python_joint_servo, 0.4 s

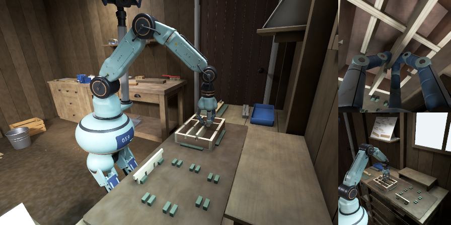R joints -13 32 95 -2 46 19, 504 121 75, -1 0 -100, 100 -6 -1, 2, tips 0 -14 145, 6 5 144, -4 5 145. Torso joints 287. Base. Camera 709 -654 451, -44 82 -36, 89 46 -5
arm.servo_j([-0.232, 0.565, 1.651, -0.043, 0.811, 0.324])
arm.gripper.move(0.002)
arm.move_thumb(0.000, -0.014, 0.145)
arm.move_index(0.006, 0.005, 0.144)
arm.move_middle(-0.004, 0.005, 0.145)
torso.move(0.287)
base.move(0.000, 0.000, 0.000)

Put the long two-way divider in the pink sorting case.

arm.servo_j([-0.232, 0.586, 1.653, -0.044, 0.788, 0.325])
arm.gripper.move(0.031)
arm.move_thumb(0.000, 0.013, 0.127)
arm.move_index(-0.023, -0.013, 0.116)
arm.move_middle(0.027, -0.016, 0.114)
